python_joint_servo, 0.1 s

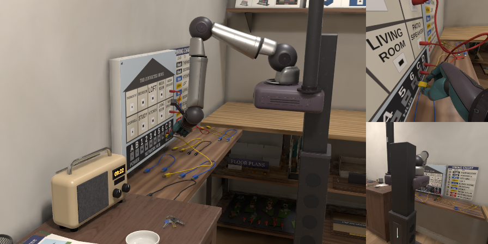R joints -15 72 10 105 72 -64 46, 538 22 110, 67 -6 -74, -1 -100 7, 3, tips 16 34 124, 16 58 126, 7 45 63, -10 43 56, -22 42 51. Torso joints 865. Base. Camera -117 1757 624, 32 -92 -24, -94 -33 1
arm.servo_j([-0.258, 1.251, 0.170, 1.828, 1.251, -1.123, 0.800])
arm.gripper.move(0.003)
arm.move_thumb(0.016, 0.034, 0.124)
arm.move_index(0.016, 0.058, 0.126)
arm.move_middle(0.007, 0.045, 0.063)
arm.move_ring(-0.010, 0.043, 0.056)
arm.move_little(-0.022, 0.042, 0.051)
torso.move(0.865)
base.move(0.000, 0.000, 0.000)

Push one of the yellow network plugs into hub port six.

arm.servo_j([-0.255, 1.251, 0.169, 1.810, 1.261, -1.118, 0.776])
arm.gripper.move(0.000)
arm.move_thumb(0.017, 0.044, 0.121)
arm.move_index(0.018, 0.046, 0.122)
arm.move_middle(0.007, 0.045, 0.062)
arm.move_little(-0.021, 0.042, 0.052)
